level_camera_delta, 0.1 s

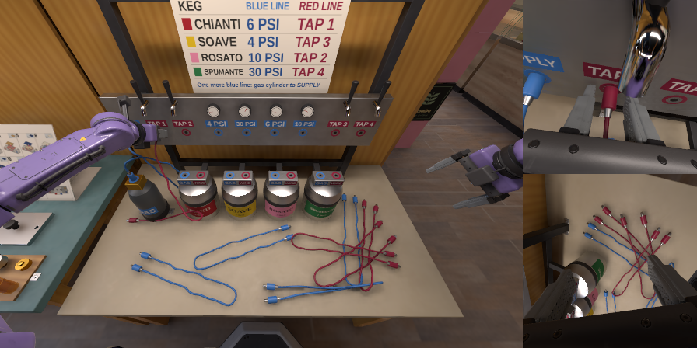R 481 405 322, -14 94 31, 40 34 -85, 94. L -358 419 563, 1 61 79, 100 0 -1, 38. Base. Head 1 48. Camera 738, 0 74 67, 100 0 0

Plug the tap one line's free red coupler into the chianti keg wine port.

R500500500 L498491485499500501500 B500500500
